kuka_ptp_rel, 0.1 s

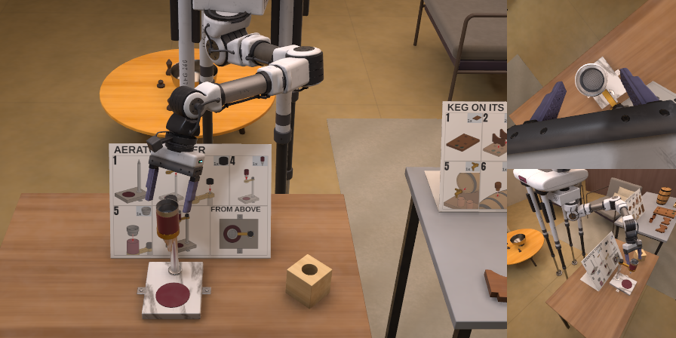R joints -49 103 85 92 90 70 -30, 874 -12 311, 44 -13 -89, -27 -96 1, 85. Torso joints 669. Base. Camera 2090 357 1314, -80 -12 -59, -16 99 2

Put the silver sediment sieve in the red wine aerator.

PTP_REL {A1 -0.89, A2 1.06, A3 -1.35, A4 0.58, A5 -1.25, A6 1.06, A7 0.11}
